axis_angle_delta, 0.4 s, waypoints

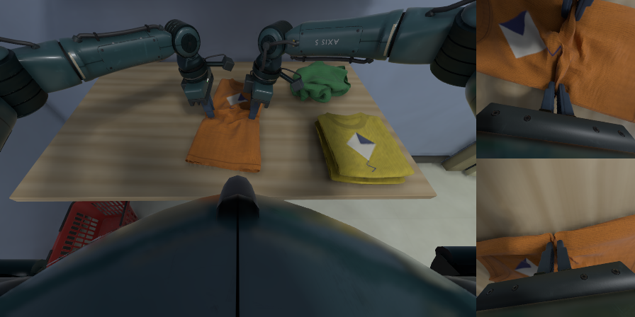R 536 -44 801, 3 18 -98, -100 7 -2, 8. L 544 83 801, 3 -17 -98, -99 9 -5, 7. Base. Head 0 55. Camera 102 0 1183, 57 0 -82, 0 -100 0

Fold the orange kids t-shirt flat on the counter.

right position: -1.9 -0.4 2.7; rotation: -0.10 -0.98 0.18 5.2; gripper: 0.6
left position: -2.2 0.1 2.7; rotation: -0.10 -0.98 0.17 4.7; gripper: 0.6
base: 0.0 0.0 0.0
